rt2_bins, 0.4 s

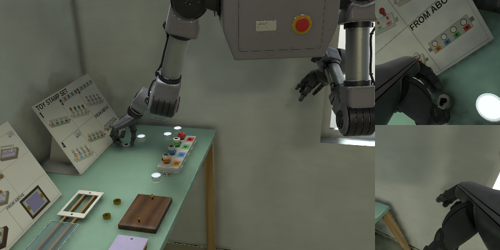R 361 -178 232, 10 57 -82, 98 -19 -1, 96, tips 15 -12 123, 26 105 124, 5 106 125, -16 106 122, -40 102 103. L 434 517 26, 0 0 -100, -17 -98 0, 40, tips 15 -19 124, 23 -74 126, 5 -74 125, -11 -40 66, -27 -38 59. Base. Camera -1129 215 759, 92 2 -39, 1 -100 -4

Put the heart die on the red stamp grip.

0 128 128 128 128 128 128 0 128 128 128 128 128 128 128 128 128 128 128 128 128 128 128 128 128 121 128 128 128 189 128 125 128 128 133 128 128 132 128 128 128 128 128 128 128 128 128 128
